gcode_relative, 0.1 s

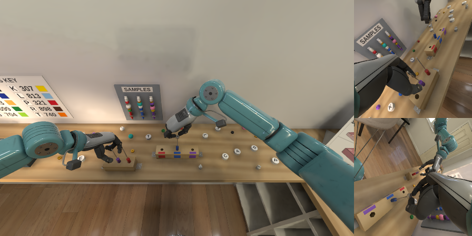R 462 2 126, 19 7 -98, -34 94 0, 2, tips 17 34 107, 18 57 108, 7 45 63. L 403 234 84, -7 -12 -99, -86 50 0, 15, tips 15 -26 125, 15 -68 126, 7 -44 74. Base. Head 0 45. Camera 135 0 549, 71 0 -71, 0 -100 0

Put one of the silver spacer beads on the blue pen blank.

T1 G91 G1 X-0.9 Y-0.5 Z-6.8 A-0.8 B2.8 C0.0 S0.3
T2 G91 G1 X-1.0 Y-0.7 Z-4.3 A0.0 B0.0 C0.0 S14.6
